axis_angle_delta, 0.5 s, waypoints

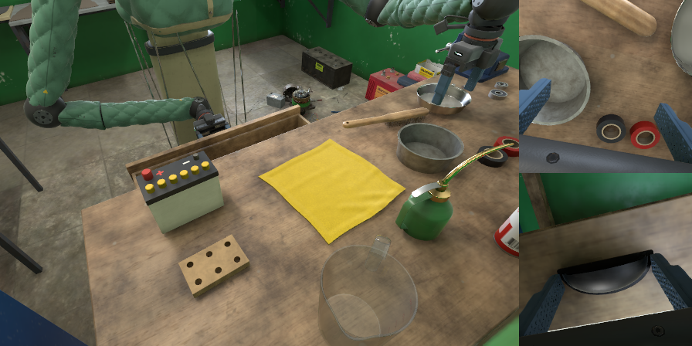R 361 -53 765, 99 0 -16, 0 100 0, 92. L 807 420 1021, 0 0 -100, 0 100 0, 110. Base. Camera 1150 -291 1396, -64 31 -70, 48 88 -5

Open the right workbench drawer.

right position: -0.7 0.0 0.0; rotation: -0.34 0.93 0.11 0.1; gripper: 8.2
left position: 0.0 0.0 0.0
